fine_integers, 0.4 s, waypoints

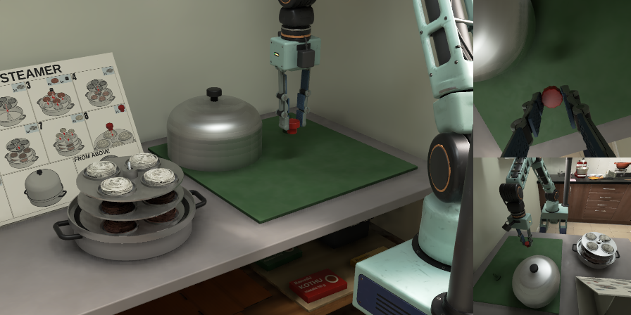R 561 -97 128, 1 0 -100, -10 -100 0, 32. Base. Camera -507 824 636, 75 -54 -40, -58 -81 0
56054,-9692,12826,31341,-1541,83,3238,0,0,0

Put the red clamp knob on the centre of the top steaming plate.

54423,5161,15704,31426,364,26,2463,-20,3,-3
